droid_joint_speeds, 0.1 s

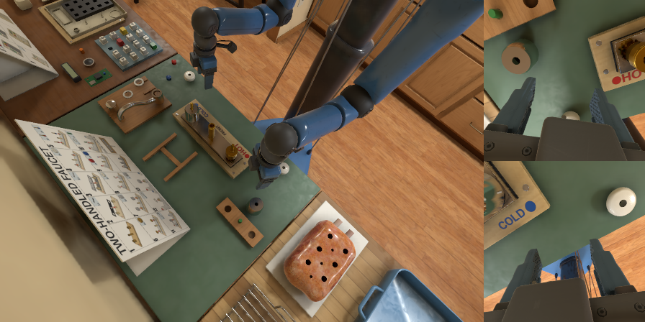R joints 5 -6 116 0 -110 16, 388 -243 981, 0 0 -100, -36 -93 0, 62. L joints -9 13 96 2 -107 -22, 509 144 992, 3 -3 -100, -52 -85 1, 70. Torso joints 830. Base. Camera 806 243 1702, -37 -21 -91, -71 69 13

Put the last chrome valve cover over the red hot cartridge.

[0.00, -0.01, 0.01, 0.00, 0.00, 0.00, 0.34, 0.32, 0.35, -0.70, -0.03, 0.28, -0.29, 0.25, 0.000, 0.000, 0.000, 0.00]
